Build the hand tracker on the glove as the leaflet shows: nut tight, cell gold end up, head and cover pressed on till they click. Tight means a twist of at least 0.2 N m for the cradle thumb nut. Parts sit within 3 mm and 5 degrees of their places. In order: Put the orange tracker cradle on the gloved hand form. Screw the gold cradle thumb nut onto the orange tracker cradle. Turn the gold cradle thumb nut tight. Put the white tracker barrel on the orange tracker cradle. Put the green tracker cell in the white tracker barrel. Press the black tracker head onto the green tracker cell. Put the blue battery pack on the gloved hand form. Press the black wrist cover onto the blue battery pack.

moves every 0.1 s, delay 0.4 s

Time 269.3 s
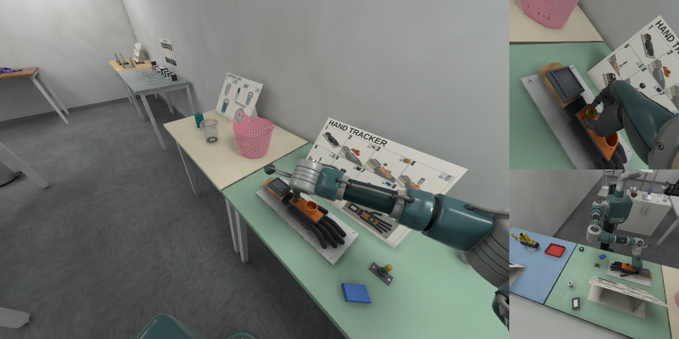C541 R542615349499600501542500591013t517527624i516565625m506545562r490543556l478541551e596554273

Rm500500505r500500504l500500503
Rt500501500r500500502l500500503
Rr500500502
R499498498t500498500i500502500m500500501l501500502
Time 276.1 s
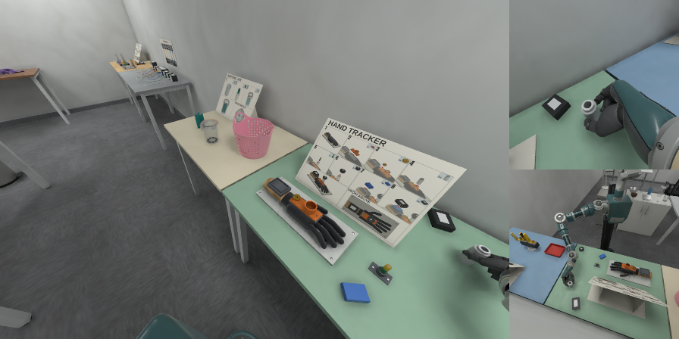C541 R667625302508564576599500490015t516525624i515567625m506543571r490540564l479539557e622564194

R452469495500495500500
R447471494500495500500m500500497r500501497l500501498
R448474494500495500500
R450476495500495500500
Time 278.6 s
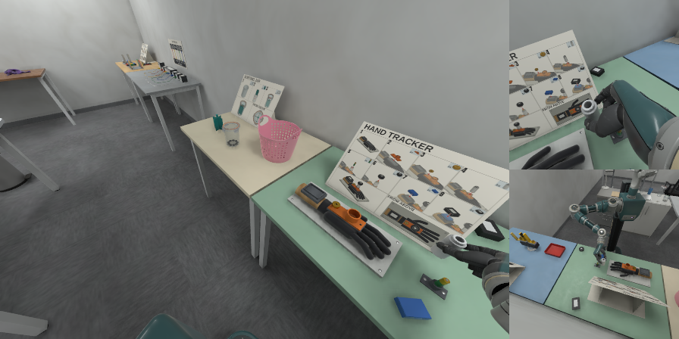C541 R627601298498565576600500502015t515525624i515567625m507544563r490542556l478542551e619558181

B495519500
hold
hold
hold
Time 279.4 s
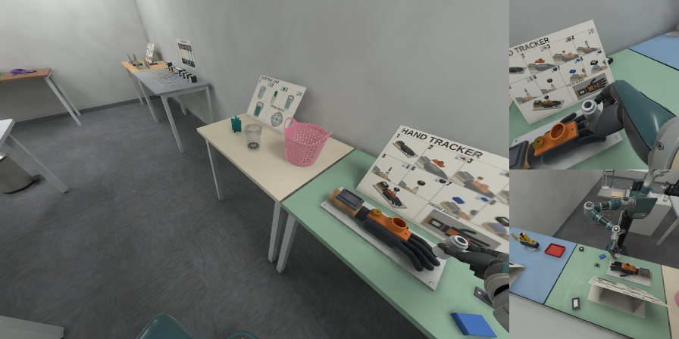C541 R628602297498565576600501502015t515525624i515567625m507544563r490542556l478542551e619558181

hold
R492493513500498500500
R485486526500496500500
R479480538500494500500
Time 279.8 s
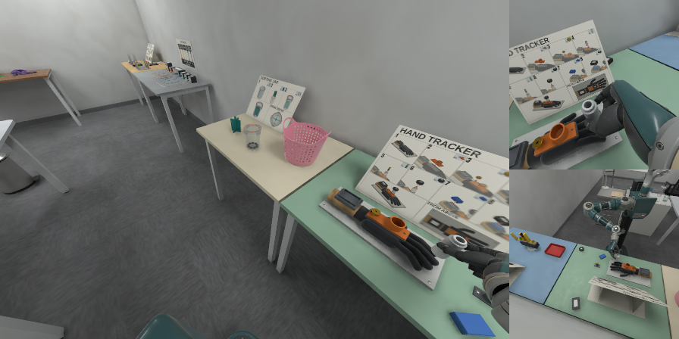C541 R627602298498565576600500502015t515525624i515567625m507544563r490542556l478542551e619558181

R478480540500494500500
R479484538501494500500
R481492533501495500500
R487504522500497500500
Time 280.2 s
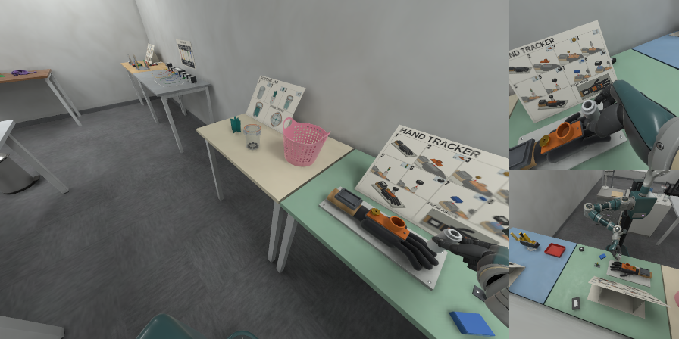C541 R625599303496564576600501505015t515525624i515567625m507544563r490542556l478542551e621559186

R492512511500498500500e501503511
R497512503
R498506500
R498503499t503520495i503481495m500501500r499501500
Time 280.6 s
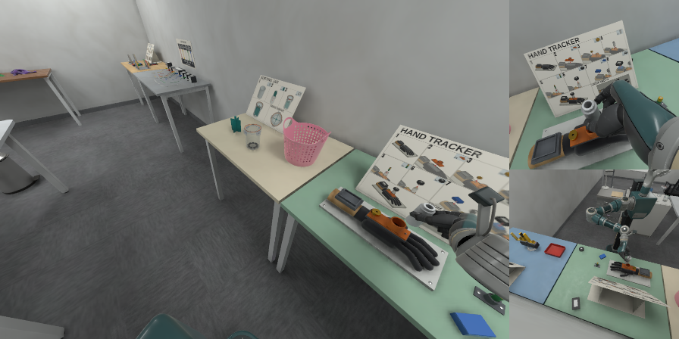C541 R617594317489564576599501513015t515525624i515567625m507544563r490542556l478542551e623561200

R499502499
R499501500
hold
hold
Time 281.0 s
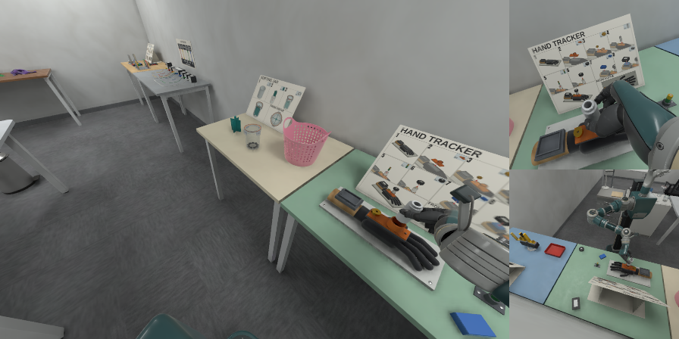C541 R615597320488564576599501515015t515525624i515567625m507544563r490542556l478542551e624562203

hold
R499500499
R499503499500500499500
R498505499499500498500
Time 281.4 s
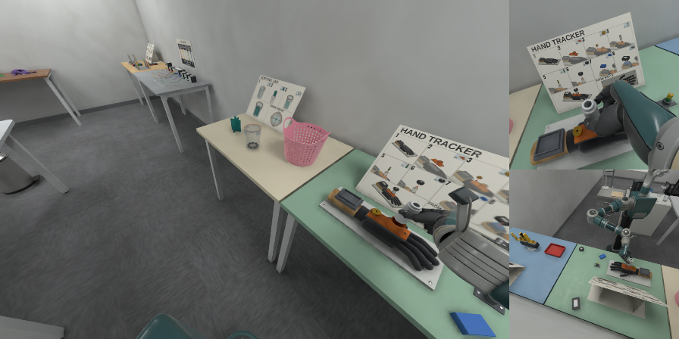C541 R615598320488564576599501515015t516526624i516567626m507545563r490543556l478542551e624562203

R498505500
R498505500
R499505500
R499505500
R499504500
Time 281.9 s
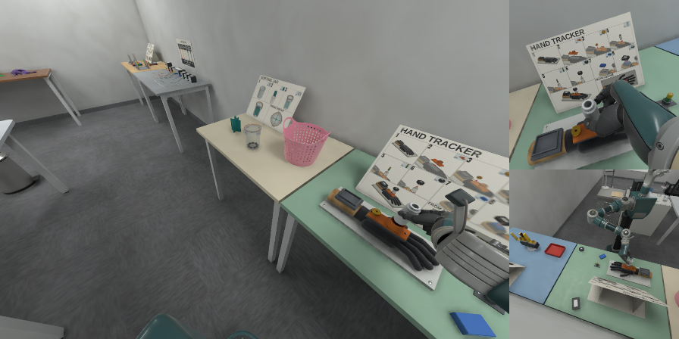C541 R615600320489565575599500515015t516526624i516567626m507545563r490543556l478542551e624563204

R499504499t500519494i502480494
R498504499
R499505499
R498506500
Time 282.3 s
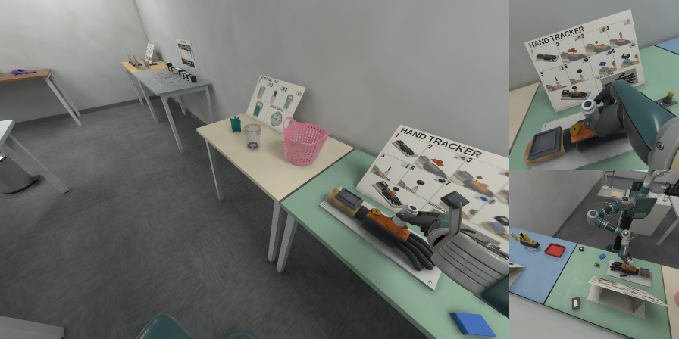C541 R615602320489565575599500515015t516526624i516567626m507545563r490543556l478542551e623564204

R499506500
R498505500
R499505500
R498505500
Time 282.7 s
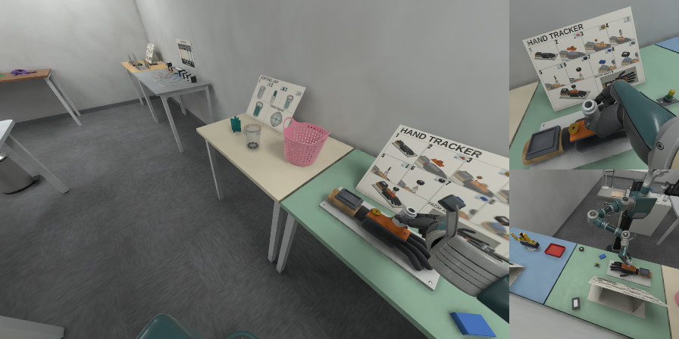C541 R615605320489565575599500515015t515526624i515567625m507545563r490543556l478542551e623565204

R499504500
R499503499
R499503499
R498504499
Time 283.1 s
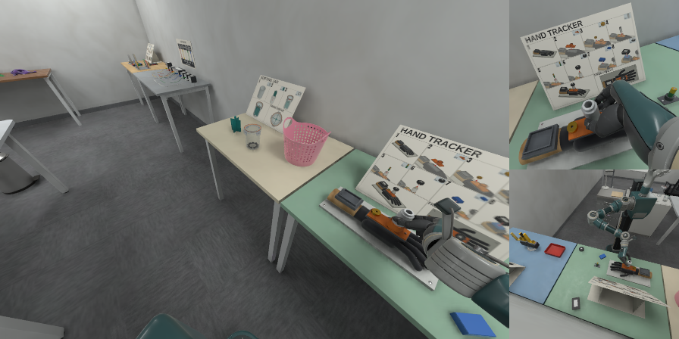C541 R615607320489565575599500515015t515526624i515567625m507545563r490543556l478542551e623566204

R498505500
R499499500
hold
hold
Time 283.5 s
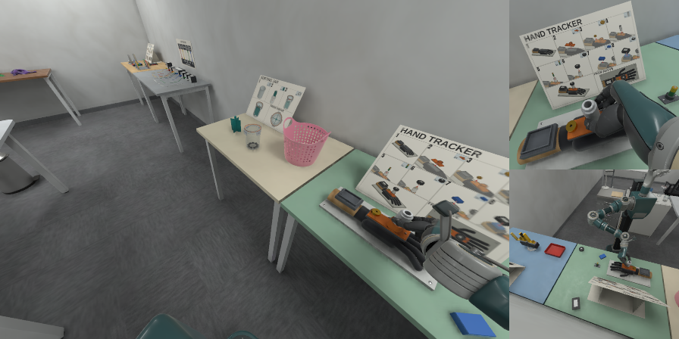C541 R615608320489565575599499515015t516526624i515567625m507545563r490543556l478542551e623566204

hold
hold
hold
Rt501519495i503484496
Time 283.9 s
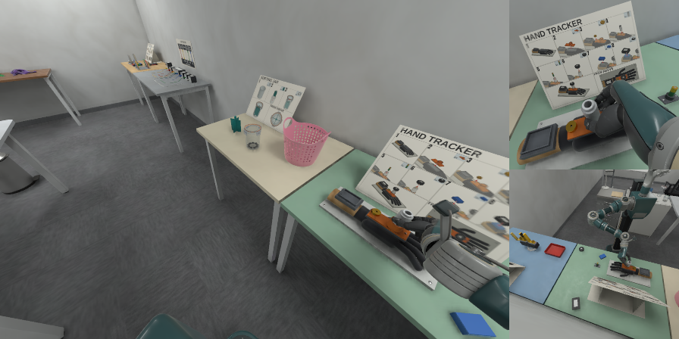C541 R615608320489565575599500515015t516525624i515567625m507545563r490543556l478542551e623566204

Rt500510498i502493499m500498506
Rt499493502i502512502m499499529r500500502l500499501
Rt499475502i504526502m498527556r500499504l501499504
Rt499468500i505532499m499552554r500499506l501497504
Rt501473498i505523497m501561532r501497506l501498507
Rt500482497i505515497m502546512
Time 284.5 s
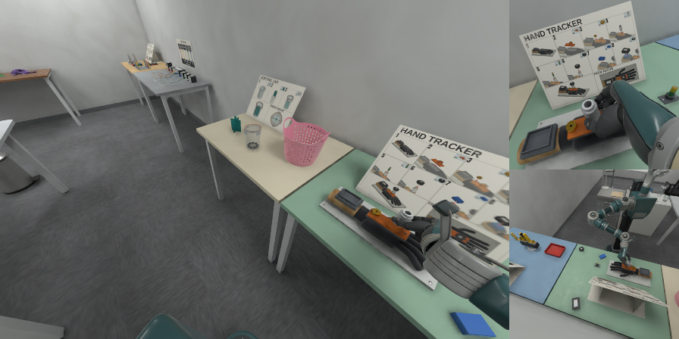C541 R615608320489565575599500515015t516526624i515568626m507545564r490543556l478542551e623566204

Ri503507498r500499503
Ri502504499r500500502
Rl500500501
Rr500501502
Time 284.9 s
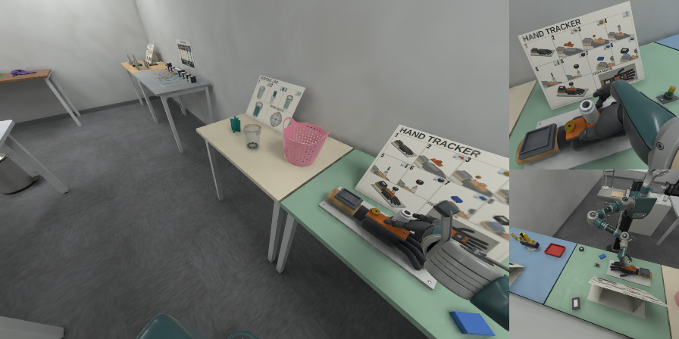C541 R615608320489565575599500515081t515497625i520598626m505587625r490541562l479539556e623566205

hold
hold
hold
hold
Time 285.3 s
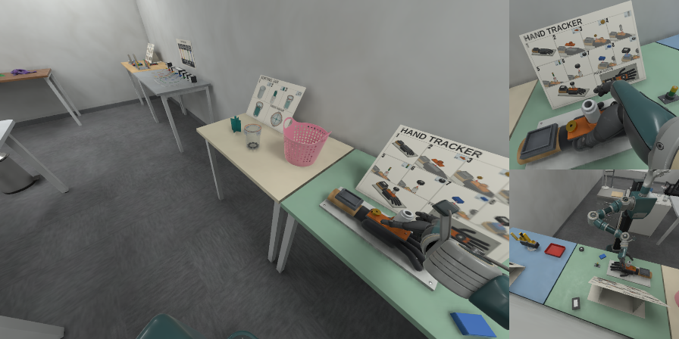C541 R615608320489565575599500515096t515488623i524605624m506606626r490540565l479539559e623566204

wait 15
R504491492497499499500t500504502i500497501m500499500
R511483484493498499500t500513502i500489501m500493500
R521481475488496498500t500517502i500485501m500488500
R527487472484495497500i500487500m500489500
R531493471482494496500t500510500i500489500m500489500
R532496471481494496500t500509500i500488500m500488500
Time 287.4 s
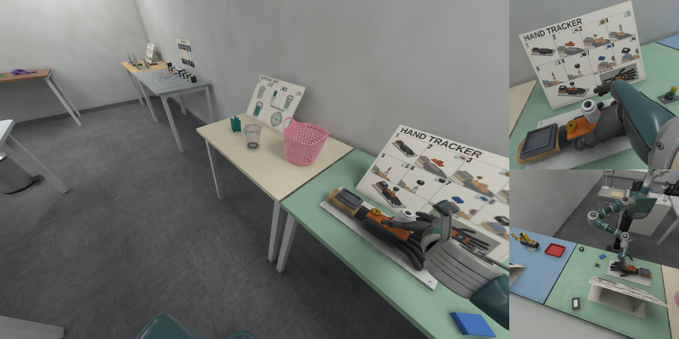C541 R617606318489567573599499515096t515490623i524604625m506606625r490541566l479539560e623564201

R533498471481494495500t500511500i500488500m500488500
R533499471482495495500t500510500i500488500m500488500
R532501472482495494500t500509500i500495500m500488500
R532502472482495494500t500502500i500496500m500495500
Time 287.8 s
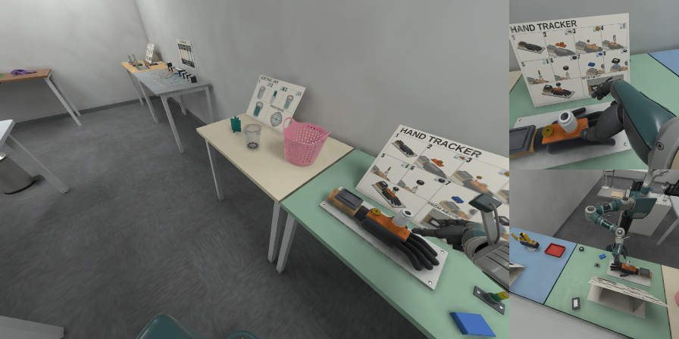C541 R628602307487582556597500522067t515507625i524586625m506591626r490541566l479539560e622558192

R532504473482494494500t500502500i500498500m500495500
R531505473482494494500t500502499m500498499r500500499
R529508474483495493500t501509498i500495499m500495498r500500498l500500498e500496498
R525510478485495493500t500503500i500499500m500498500r500500499l501500500
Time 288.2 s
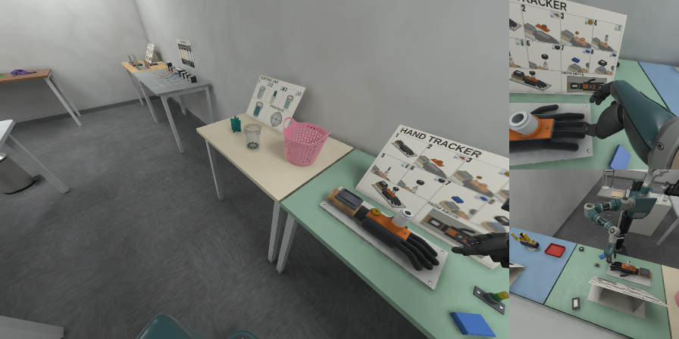C541 R641603295490594533595500530042t515518625i524574625m506576626r490541566l479539560e621555188

R517514484489497495500t501507499i500496500m500496500r500500499l500500499
R509516491493498497500t500497501i500502501m500501501r500500501l500500501
R503513496496499498500i500502500
R500507499
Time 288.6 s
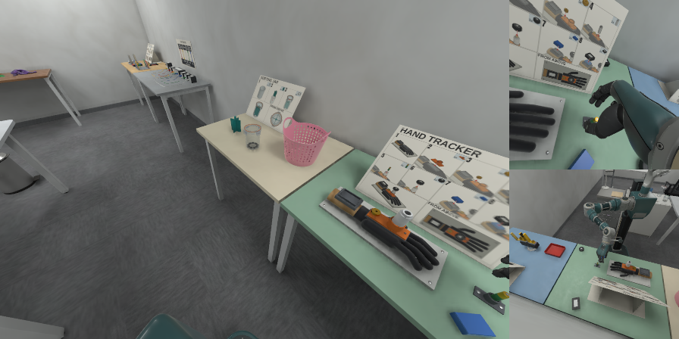C541 R653606285495599512593500536036t515521624i524572625m506573625r490541566l478539559e621555187

R499502500
R499501500
hold
hold
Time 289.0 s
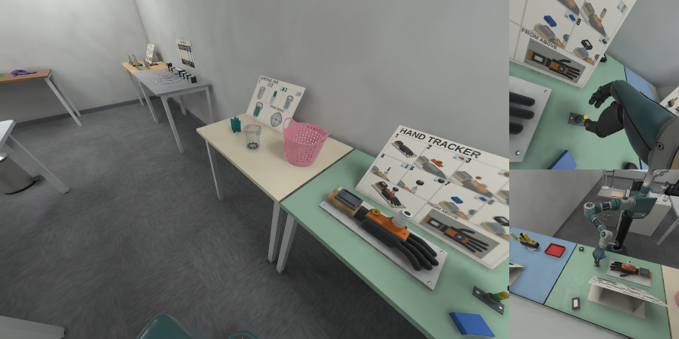C541 R659612280500600500592500540034t515522625i524571625m506572625r490540566l478539559e621556188

hold
R499507497t500502500
R500515495t500507499i500498500m500497500r500500499l501500499
R500521494501500501500t500503500m500498500r500499500l501500500
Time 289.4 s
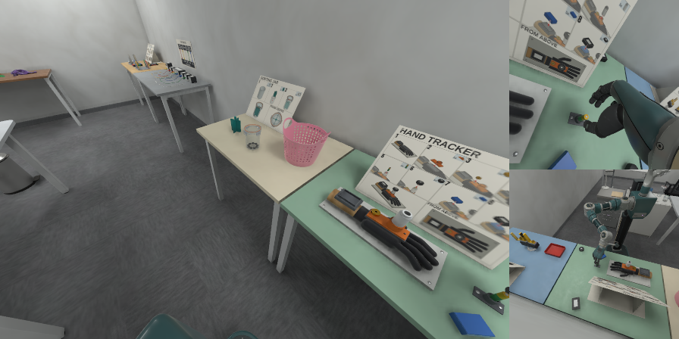C541 R659613280500600500592500540036t515521625i524572625m506572625r490540566l478539560e621556188

R500519496t500504499r499500500
R499516498t500509498i500495499m500496499r500500498l500500499
R499511499t500502500i500496500m500496500r500500501l500500501
R498507500t500502500i500496500m500495500r500500501
R499503500t500500501i500497500m500496500r500500501l500500501
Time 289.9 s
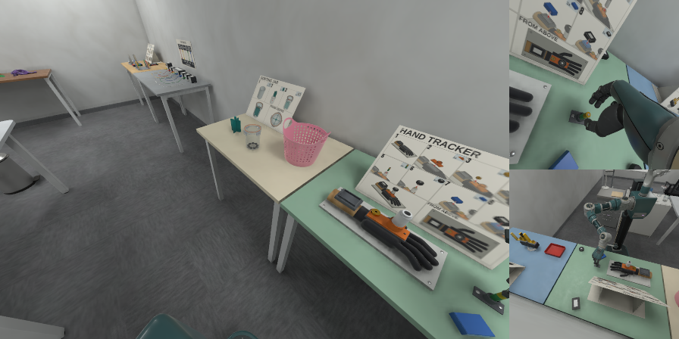C541 R659619278500600500592500540030t515526624i524571625m506570625r490540566l479539559e621557187

R499501500i500496500m500495500
Rt500502500i500496500m500496500
Rt500503500i500497500m500496500
Rt500503500i500496500m500496500
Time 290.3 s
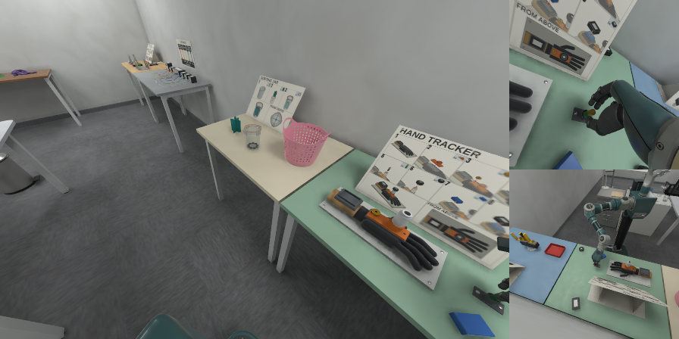C541 R659624278499600501592500540021t515530624i524566625m506566625r490540566l479539560e621558187

Rt500503500i500496500m500496500
Rt500503500i500496500m500496500
Rt499501500i500496500m500500501
Rt499499500i500496500m500501500
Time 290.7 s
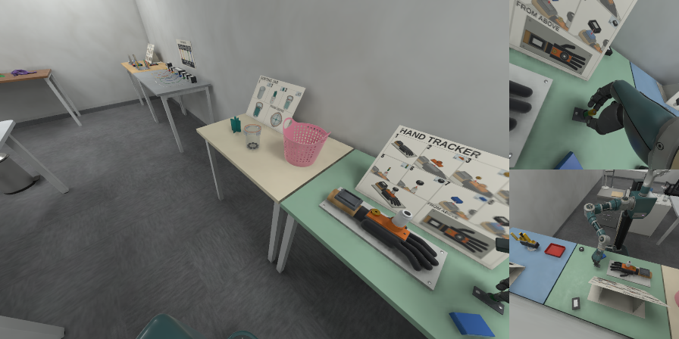C541 R659624278499600501592500540014t515532624i524562625m506561625r490540566l479539560e621558187

Ri500496500
Rt500499500i500496500m500500499
Ri500495500
Rt501505499i499499499m500497499
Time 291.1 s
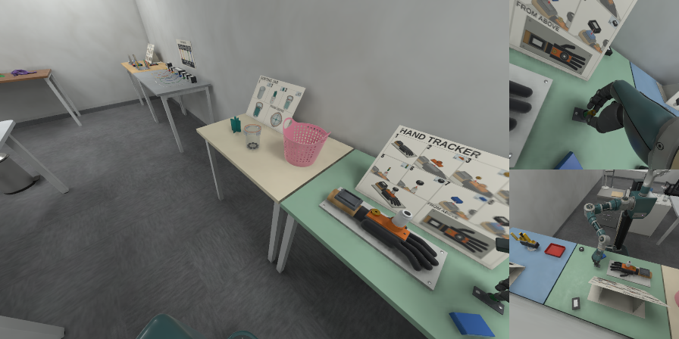C541 R659624278500600501592500540009t515533624i524557625m506559626r490540566l479539560e621558187

Rt501512497i499497498m500494498r500500497l500500498
Rt501511497l501500497
Rt501510497i499496499m499494498r500500497
Rt500510497i499496499m499493497r500500497l501501497
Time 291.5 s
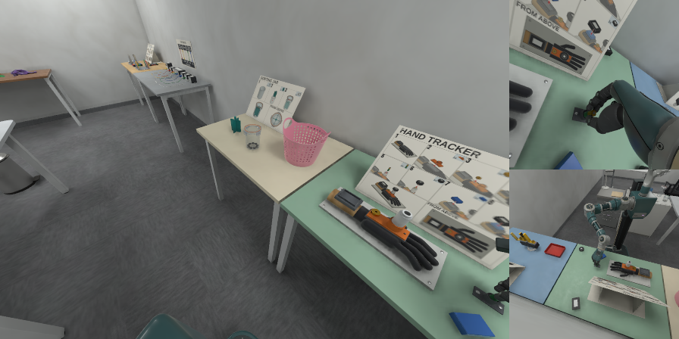C541 R659624278500600501592500540008t515532624i524552626m506559625r490540566l479539560e621558187

R498498500r500500497
R498492500r500500497l501500498
R498483501m500492497r500500497l500500498
R493474505
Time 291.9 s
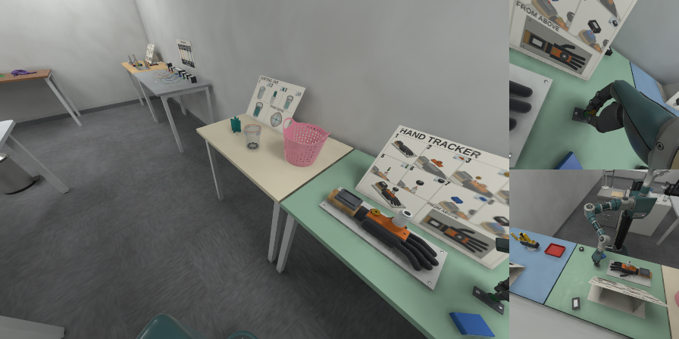C541 R659624278500600501592500540005t516536624i523552624m506559625r490540563l479539557e621558187

R486470511r500501497l500500498
R477467521
R470467528499500499500l500501498e506494523
R466467532t500511496m500492496r499501499e507492530
